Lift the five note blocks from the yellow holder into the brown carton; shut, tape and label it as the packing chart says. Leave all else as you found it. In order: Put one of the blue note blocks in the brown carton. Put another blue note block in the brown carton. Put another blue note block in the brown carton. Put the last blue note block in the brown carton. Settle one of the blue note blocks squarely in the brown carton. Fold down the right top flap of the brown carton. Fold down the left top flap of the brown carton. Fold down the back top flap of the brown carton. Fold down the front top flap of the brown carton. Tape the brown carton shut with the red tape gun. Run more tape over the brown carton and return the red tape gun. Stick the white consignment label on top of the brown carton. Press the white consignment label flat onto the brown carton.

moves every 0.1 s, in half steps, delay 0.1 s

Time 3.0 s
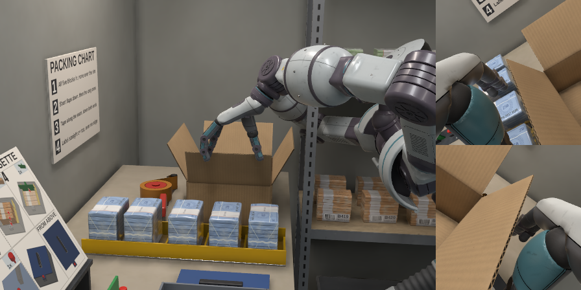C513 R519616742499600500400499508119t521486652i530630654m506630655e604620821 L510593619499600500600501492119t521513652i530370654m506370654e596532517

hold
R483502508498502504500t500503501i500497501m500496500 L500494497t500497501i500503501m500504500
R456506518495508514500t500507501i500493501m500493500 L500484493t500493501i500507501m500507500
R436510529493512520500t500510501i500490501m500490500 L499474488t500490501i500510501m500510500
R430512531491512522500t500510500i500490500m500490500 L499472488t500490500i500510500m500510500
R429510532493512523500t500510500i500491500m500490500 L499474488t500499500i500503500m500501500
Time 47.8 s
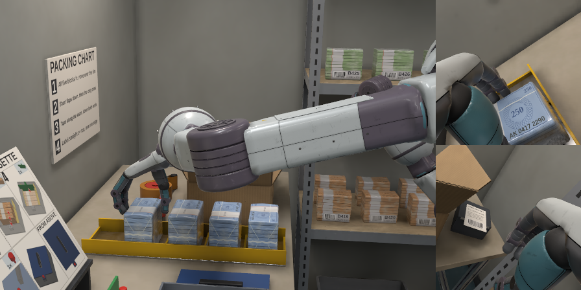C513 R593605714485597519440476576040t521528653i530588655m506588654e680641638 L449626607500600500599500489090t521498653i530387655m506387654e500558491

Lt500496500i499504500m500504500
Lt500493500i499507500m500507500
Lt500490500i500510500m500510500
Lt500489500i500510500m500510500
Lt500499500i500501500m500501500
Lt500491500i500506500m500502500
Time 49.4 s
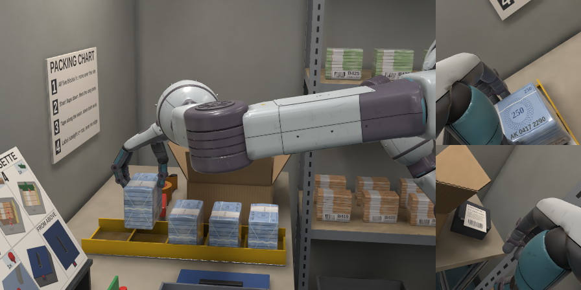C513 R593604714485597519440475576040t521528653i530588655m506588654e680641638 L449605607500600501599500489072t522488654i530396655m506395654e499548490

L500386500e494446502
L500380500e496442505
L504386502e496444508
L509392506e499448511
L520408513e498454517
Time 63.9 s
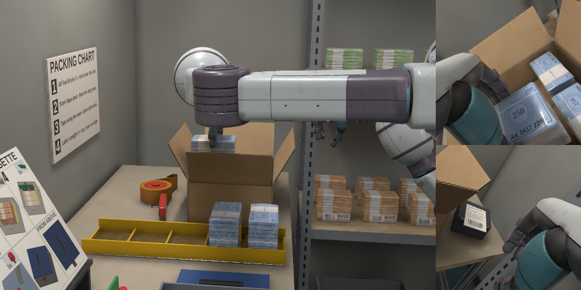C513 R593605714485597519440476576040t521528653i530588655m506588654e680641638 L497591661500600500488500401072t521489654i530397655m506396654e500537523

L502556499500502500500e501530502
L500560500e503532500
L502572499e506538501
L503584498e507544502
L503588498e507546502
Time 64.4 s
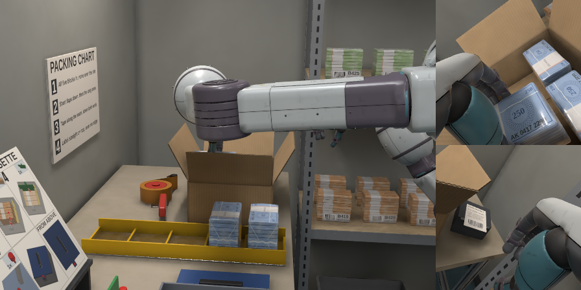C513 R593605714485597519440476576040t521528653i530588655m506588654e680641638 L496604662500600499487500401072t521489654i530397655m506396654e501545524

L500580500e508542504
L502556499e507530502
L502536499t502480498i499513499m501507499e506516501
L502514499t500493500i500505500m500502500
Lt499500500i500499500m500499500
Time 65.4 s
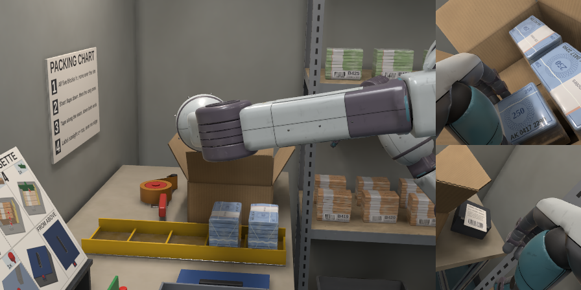C513 R593605714485597519440476576040t521528653i530588655m506588654e680641638 L497626662500600500487500401077t521492653i530394655m506394655e503555525

hold
Lt501500500i500498500m500498500
Li500499500
Lm500499500
hold
hold
Lt500501500
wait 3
L499478498t499500500
L499458496t499503500i500497500m500497500
L500434493500494500500t500504500i500496500m500496500
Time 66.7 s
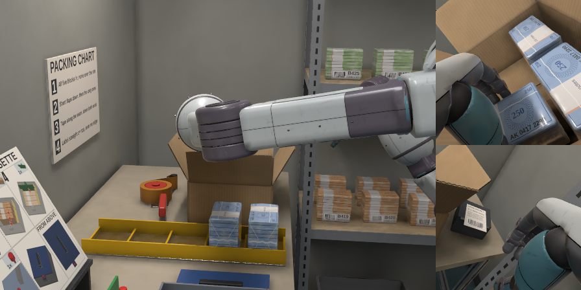C513 R593605714485597519440476576040t521528653i530588655m506588654e680641638 L497625661500600499487499401082t522494653i530391655m506391655e503555525

L504430489500488500500e487452480
L506428485500476500500
L510434480500466500500
L511440474500460500500
L512442473500460500500
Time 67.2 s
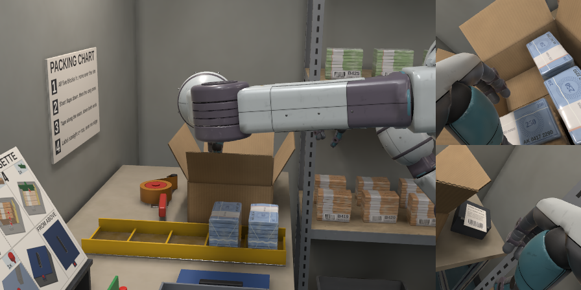C513 R593605714485597519440476576040t521528653i530588655m506588654e680641638 L498608658500600500503500400090t521497654i530387655m506387655e499543519

L512442473500460500500e493448475
L513442475500460500500e497450480
L511442474500462500500e497454482
L511444471499462498500e499458486
L512452466497460500500
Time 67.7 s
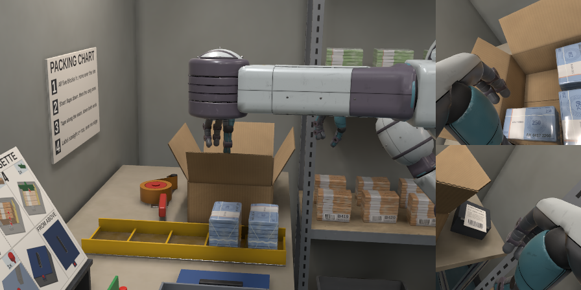C513 R593605714485597519440476576040t521528653i530588655m506588654e680641638 L501593651500600501537501407090t521497654i530387655m506387655e498530512

L511450461498460501500
L511464449498460501500
L508474438498462501500
L507486424497462500500e498478458
L506496412499460498500e499482450
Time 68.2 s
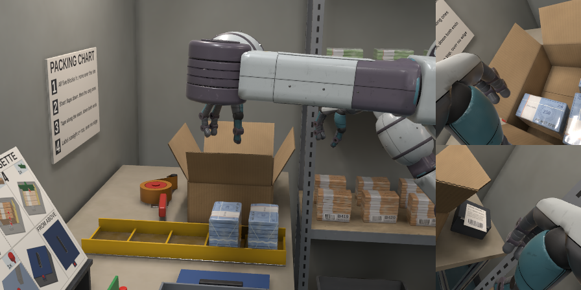C513 R593605714485597519440476576040t521528653i530588655m506588654e680641638 L504583640500600501567501426090t521497654i530387655m506387655e498523506

L507502407497460500500
L507506407497460500500
L506518412497460500500
L504532419497462500500e500508464
L502550430497468500500e501516474
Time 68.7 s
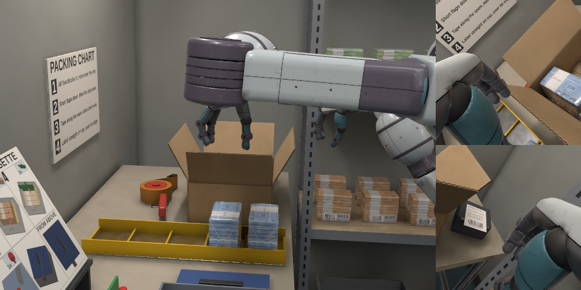C513 R593605714485597519440476576040t521528653i530588655m506588654e680641638 L505583617500600502589501455090t521497654i530387655m506387655e498522492

L499566443497472500500e499530483
L500588457496476498500e499546496
L496602468497476500500e500556503
L495610474497476500500e502562509
L496606475497478500500e502560509
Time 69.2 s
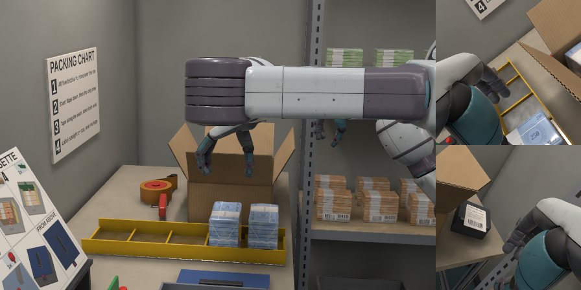C513 R593604714485597519440476576040t521528653i530588655m506588654e680641638 L505601604500600501598500478090t521497654i530387655m506387655e498531487

L498568484498486501500
L501526494
hold
hold
R500502500
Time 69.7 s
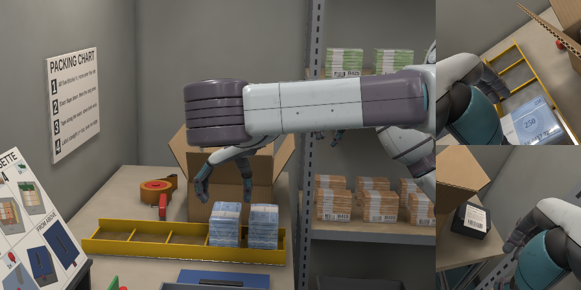C513 R593604714485597519440476576040t521528653i530588655m506588654e680641638 L504616600500600500599500489090t521497654i530387655m506387655e498539489

hold
hold
L500502500
hold
hold
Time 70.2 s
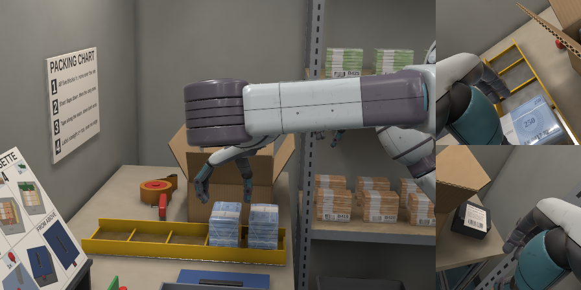C513 R593605714485597519440476576040t521528653i530588655m506588654e680641638 L504616600500600500599500489090t521497654i530387655m506387655e498539489

hold
L497516500
L494532499500498500500
L494540499
L496532501
L500530500e501512502
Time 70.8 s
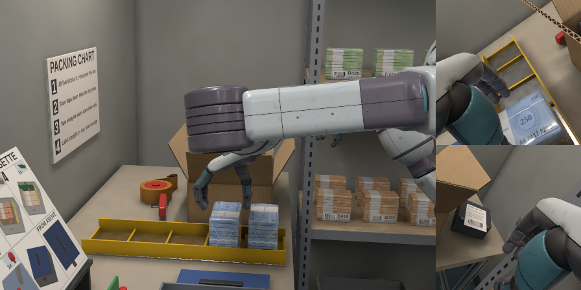C513 R593605714485597519440476576040t521528653i530588655m506588654e680641638 L504621600500600500599500490090t521497654i530387655m506387655e498543489

L500530500e500510503
L500518500
hold
hold
Lt500502499
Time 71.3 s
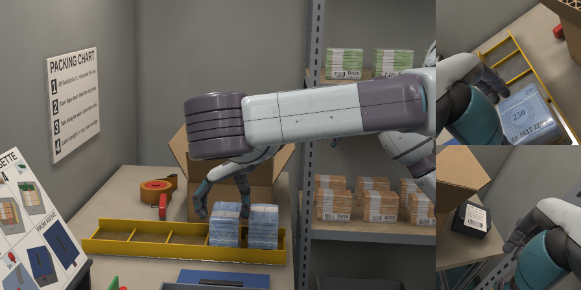C513 R593605714485597519440476576040t521528653i530588655m506588654e680641638 L503627600500600500599500490088t522496654i530387655m506387655e498545490

hold
hold
Lt499500500i500502500m500503500
Li500506500m500507500
Li500509500m500510500
Li500510500m500511500
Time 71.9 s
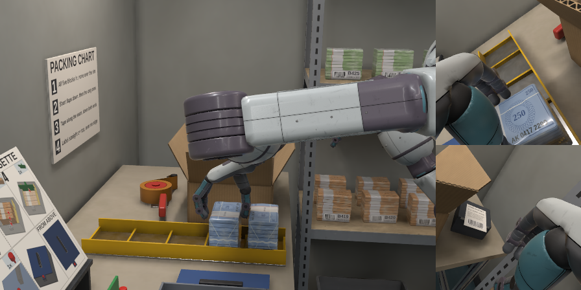C513 R593605714485597519440476576040t521528653i530588655m506588654e680641638 L503627600500600500599500490083t521495653i530392655m506392655e498545490

Li500510500m500505500
Li500504500m500505500
Lt500495500m500502499
Lt501484500i500507499m500504499
Lt501475499i500514498m500507498
Lt501473499i500516498m500509499
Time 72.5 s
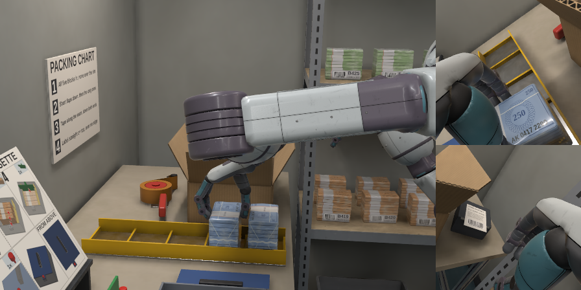C513 R593605714485597519440476576040t521528653i530588655m506588654e680641638 L503627600500600500599500490074t521494653i530400655m506399654e498545490

L500490500t501472498i500518498m500512498
L500470500
L498438501
L498402501e498444491
L503380500e498432491
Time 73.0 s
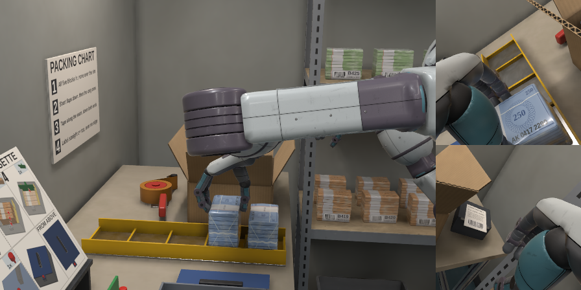C513 R593605714485597519440476576040t521528653i530588655m506588654e680641638 L503620600500600500599500490072t522493653i530400655m506400655e498543489

L503374500e498430491
L501384502499506498500e499438486
L498392501499518498500e502440476
L497398500499530498500e506442462
L500404497500536500500e509448456
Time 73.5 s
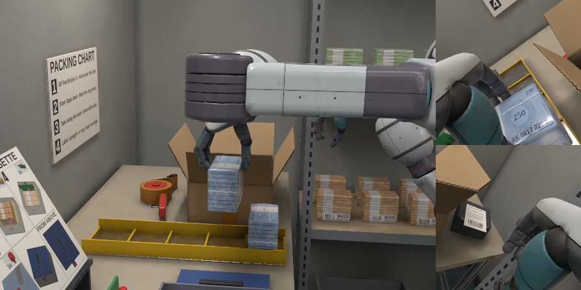C513 R593605714485597519440476576040t521528653i530588655m506588654e680641638 L503591600500600500598500482072t522493653i530401655m506400655e498527485

L502404499502540499500e512452453
L500406500502540499500e512456453
L498410507502540499500e512462460
L498420514500540500500e509468473
L497432532502540499500e507476492
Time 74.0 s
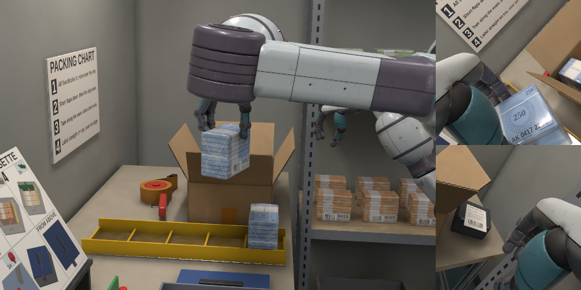C513 R593605714485597519440476576040t521528653i530588655m506588654e680641638 L503569601500600500586500449072t522493653i530401655m505400655e500516474

L497450548500540497500e500486513
L495466569502540499500e494494535
L494486585502540499500e489506554
L493492593502540499500e488510567
L494492598502540499500e490510573
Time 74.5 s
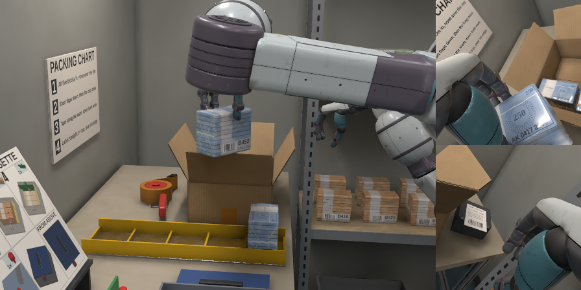C513 R593605714485597519440476576040t521528653i530588655m506588654e680641638 L502561617500600500562499422072t522493653i530401655m505400655e500513480

L494494598501540502500e492512579
L494496598503540500500e495516582
L494496598502540499500e497518585
L494496598502540499500e500518588
L495496599503540500500e503520593
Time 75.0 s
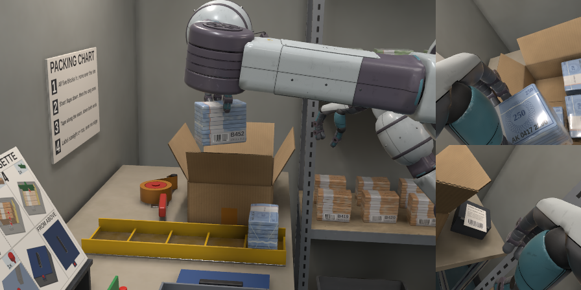C513 R593605714485597519440476576040t521528653i530588655m506588654e680641638 L500560642501600499531499405072t522493653i530401655m505400655e498516500

L494498598503540500500e509524597
L495498595503540500500e514528600
L497508591501538502500e518532599
L499528581500532500500e521536593
L502542572500522500500e521534580
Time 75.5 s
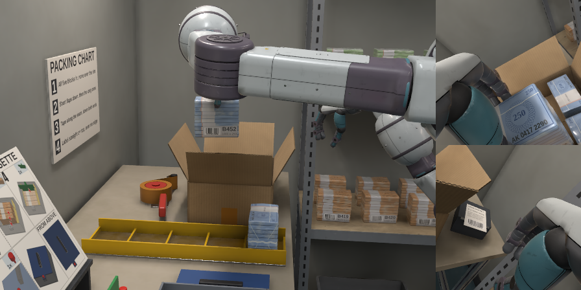C513 R593605714485597519440476576040t521528653i530588655m506588654e680641638 L499563666500600499496499400072t522493653i530401655m505400655e500523526

L502558562501512502500e520536563
L505578552e518542549
L506592544e516548541
L508598540e518550537
L506578531e515540529
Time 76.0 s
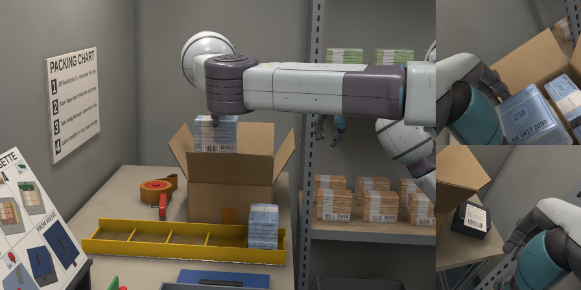C513 R593605714485597519440476576040t521528653i530588655m506588654e680641638 L499582681501600499488499401072t522493653i530401655m505400655e506534543

L505538516e508518514
Le501502502
hold
hold
hold
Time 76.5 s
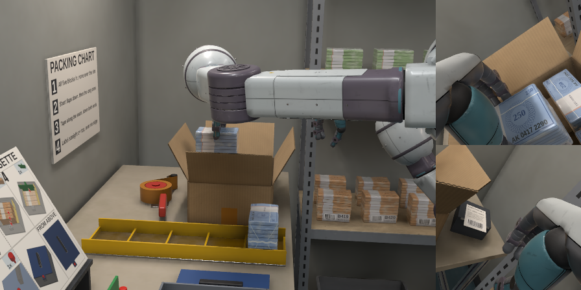C513 R593605714485597519440476576040t521528653i530588655m506588654e680641638 L499590684500600500488500401072t522493653i530401655m505400655e508540547

hold
hold
L503492498
hold
hold
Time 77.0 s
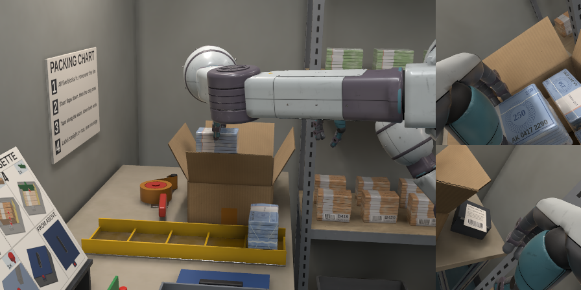C513 R593605714485597519440476576040t521528653i530588655m506588654e680641638 L500591684500600500488500401072t522493653i530401655m505400655e507540546

hold
L506512505
L512532509
L512550506e505526506
L506556501e504528502
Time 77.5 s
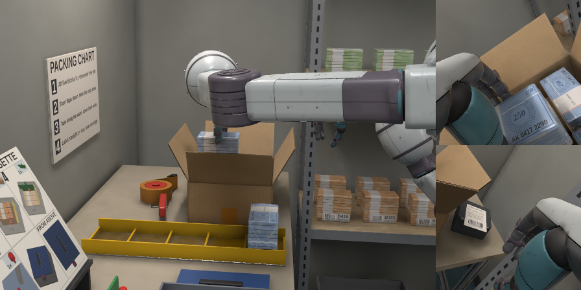C513 R593605714485597519440476576040t521528653i530588655m506588654e680641638 L501594685500600500488500401072t522493653i530401655m505400655e508542547

L500566497e504534499
L505586494e506546498
L507594487e501552489
L507574480e496540478
L507542472t505472498m501510498e492522473
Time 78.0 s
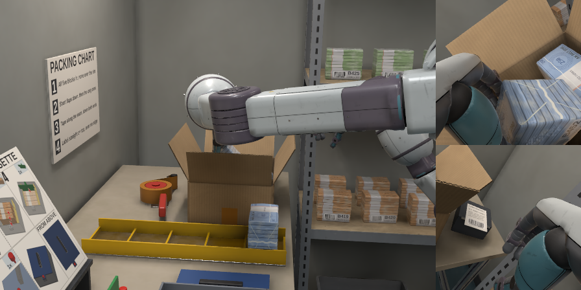C513 R593605714485597519440476576040t521528653i530588655m506588654e680641638 L500613684500600500489500401072t519493653i529400655m505400655e509552547

L510522467e490510470
L510504464e488502469
L509502463t508473498i500520497m501512497e488500469
L505502464e488500469
L505500474e491500479
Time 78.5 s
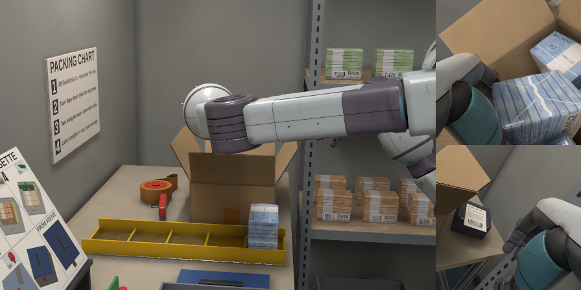C513 R593605714485597519440476576040t521528653i530588655m506588654e680641638 L499619677500600500488500401072t518492653i529399655m506399655e507555540

L510500513e506500518
L518500559e526500566
L523498589e541500592
L523502596t509471498i499517498m500509498e547500598
L523514589e552504594
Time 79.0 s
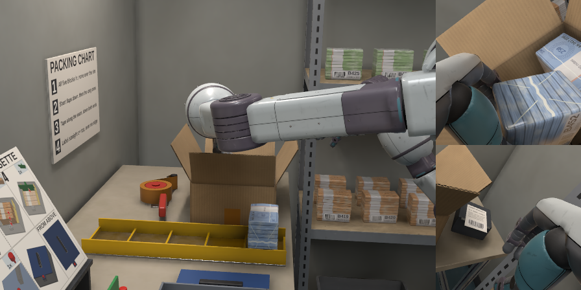C513 R593605713485597519440476576040t521528653i530588655m506588654e680641638 L500619684501600500488500401072t519494653i529401654m506401654e510555548

L517522575e552510584
L515526549e541514557
L513530527t505478499i501513499m500507499e524512532
L511518511t502493501i500504500m500502500e509506511
Lt499500500i500499500m500499500e502500503
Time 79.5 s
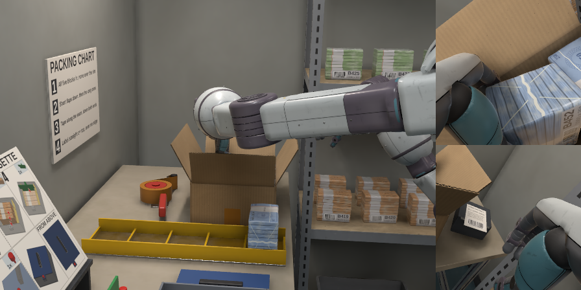C513 R593605714485597519440476576040t521528653i530588655m506588654e680641638 L502626700501600500488500401072t520495653i529401654m506402655e521558565

Lt500499500
Lt500499500i500499500m500498500
Lt501499500i500499500
Lt501501500i500497500m501495500
Lt501502500i500493500m501490499
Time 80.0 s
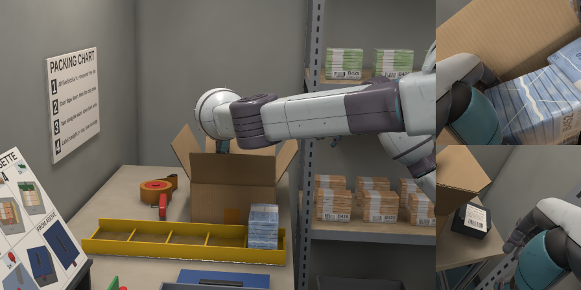C513 R593605713485597519440476576040t521528653i530588655m506588654e680641638 L503626700500600501489501401077t519498653i528399654m505401655e521559565

Lt502501501i501492500m501486499
Lt502499501m501484499
Lt501498500m501483499
Lt500497500m501483499
Lt500497500m501483500
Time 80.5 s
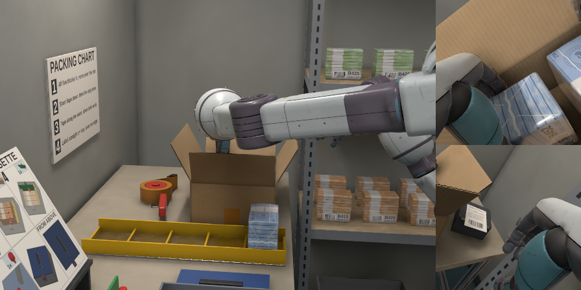C513 R593605713485597519440476576040t521528653i530588655m506588654e680641638 L502627699500600500489500401084t521497653i529391654m506396654e521559565

Lt500497500m500484500
Lt500497500i501500500
Lm500486499
L505496506
L504484502
L505464496t500502500i500498500m499486498
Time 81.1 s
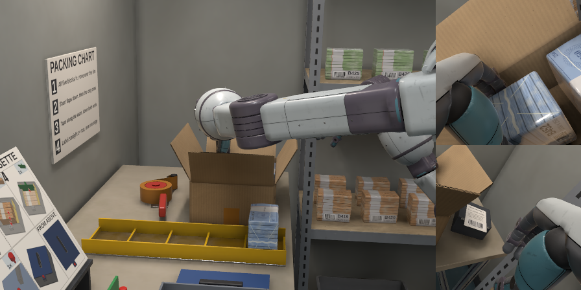C513 R593605713485597519440476576040t521528653i530588655m506588654e680641638 L503626699500600500489500401083t521494653i530391655m506390655e521559565

L506440488500498500500t500504500i500496500m499485498
L509426476500490500500t500503500
L513430445497478500500m500503501e447442427
L520436417499468498500m500510502e436434403
L523440402500462500500m500511501e440432392
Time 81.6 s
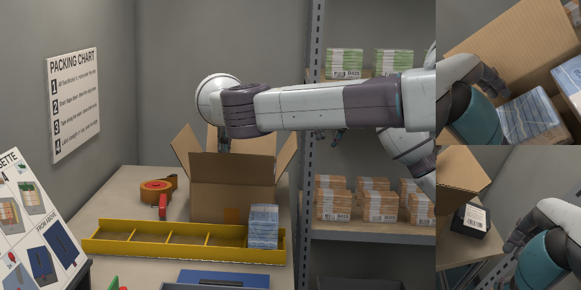C513 R594605714485597519440476576040t521528653i530588655m506588654e680641638 L505612694500600500496500400095t521497653i530387655m506376653e513550556

L525442401499462498500e452438398
L527440404499462498500
L528444405499462498500
L527444407499460498500
L524442403498460497500e484452429
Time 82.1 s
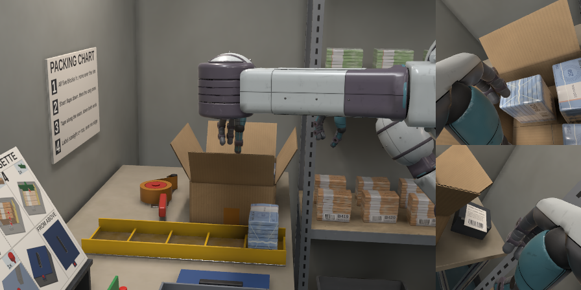C513 R593605714485597519440476576040t521528653i530588655m506588654e680641638 L511597670499600501530501405090t521497653i530387655m506386654e501534530

L524444403496462498500e487450434
L526450402497462500500e491456439
L529464402497460500500e493468445
L529474402497460500500e495474448
L530488401494460499500e498480454
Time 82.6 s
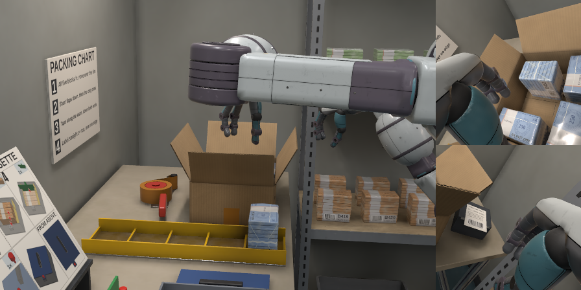C513 R593605714485597519440476576040t521528653i530588655m506588654e680641638 L518584645500600502561501421090t521497653i530387655m506386654e498524512

L531498398494460499500e498486458
L532504397497460500500e498490461
L531508398497460500500e498494464
L528518405494460499500e499502476
L524528416494460499500e499510486
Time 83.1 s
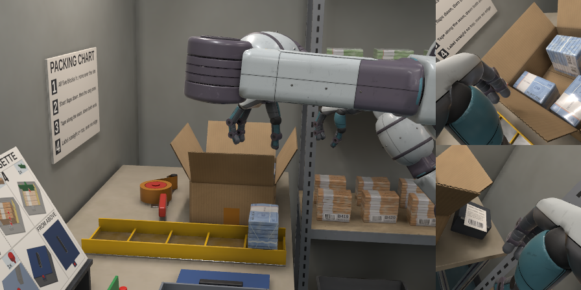C513 R593605714485597519440476576040t521528653i530588655m506588654e680641638 L526583619500600502585501447090t521497653i530387655m506386654e497522500

L516550429494464499500e498526491
L511568441496470501500e499540496
L504588456497474500500e500554503
L500604467497474500500e499564508
L497614472497474500500e501572512
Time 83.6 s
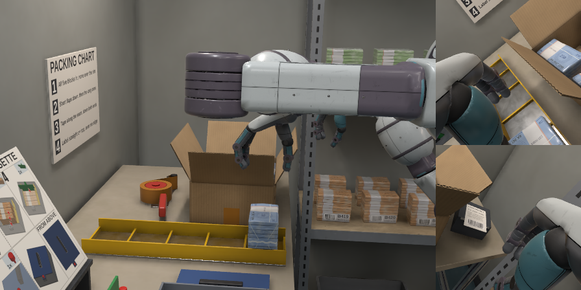C513 R593605714485597519440476576040t521528653i530588655m506588654e680641638 L530596602500600502597501474090t521497653i530387655m506386654e497529496

L495604476497478500500e504566509
L498568484498486501500
hold
hold
hold
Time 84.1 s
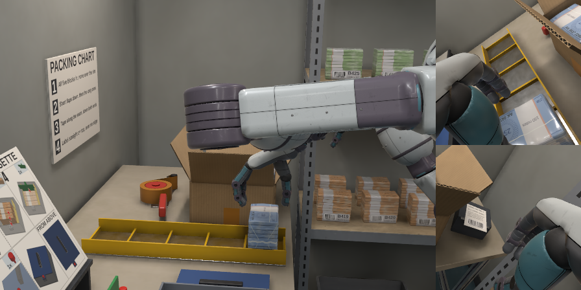C513 R593605714485597519440476576040t521528653i530588655m506588654e680641638 L529617597500600501599500490090t521497653i530387655m506386654e498542498

L500520500
L500534500499502498500
L502542499
L502534499
L502532499e501514502
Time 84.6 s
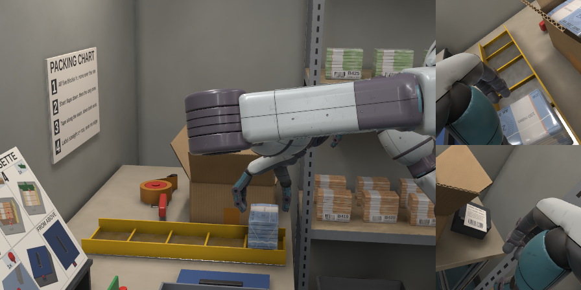C513 R593605714485597519440476576040t521528653i530588655m506588654e680641638 L529622597501600500599499489090t521497653i530387655m506386654e498546498

L500528500e501510502
L500520500
hold
hold
hold
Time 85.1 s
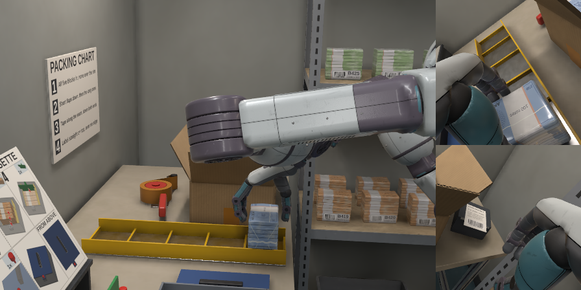C513 R593605714485597519440476576040t521528653i530588655m506588654e680641638 L530628597501600500599499489090t521497653i530387655m506386654e498549498

hold
hold
L498498501
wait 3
Lt500497500i500504500m500504500
Lt500493500i500507500m500507500
Lt500490500i500510500m500510500
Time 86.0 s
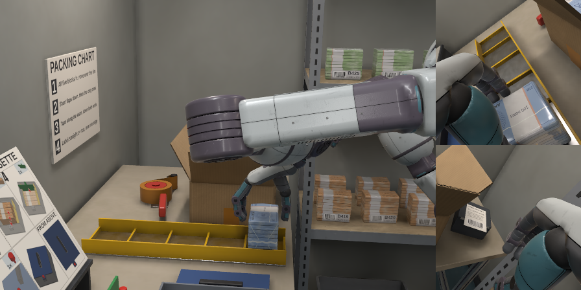C513 R593605714485597519440476576040t521528653i530588655m506588654e680641638 L529627597500600500599500489088t521497653i530388655m506387654e498548498

Lt500489500i500510500m500510500
Lt500501500i500501500m500505500
Lt500492500i500505500m500502500
Lt501481499i499511499m500504499
Lt501472498i499517499m500507499
L500490500m500508499
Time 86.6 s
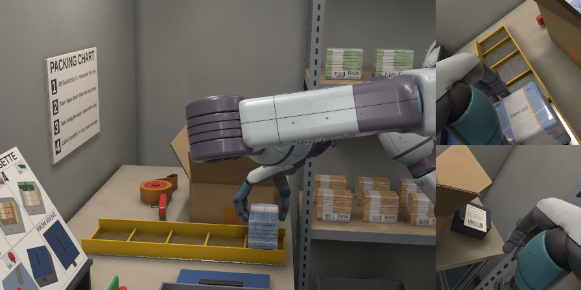C513 R593605714485597519440476576040t521528653i530588655m506588654e680641638 L529627597500600500599500489073t521489653i530396654m506395654e498548498

L500470500t502473497i500519499m500510499
L498440501i500519498e496464495
L498406501e494442495
L500382500e495432494
L502376499e495434494
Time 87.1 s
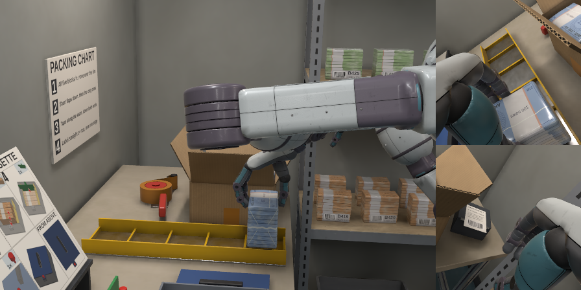C513 R593605714485597519440476576040t521528653i530588655m506588654e680641638 L529614597500600500599500489072t522489654i530396655m505396655e498542497

L501380502500506500500e499430488
L501392502500518500500e500432477
L498398501500528500500e502432463
L499404498500536500500e505438451
L500404500500540500500e509442446
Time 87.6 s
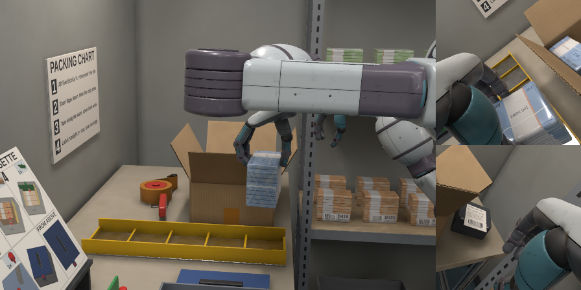C513 R593605714485597519440476576040t521528653i530588655m506588654e680641638 L529587597500600500597500475072t522489654i530397655m505396655e497526492

L500404500500540500500e512448443
L498410504502540499500e513456447
L494418512502540499500e510464454
L486432528500540497500e507478472
L478446547502540499500e504488492
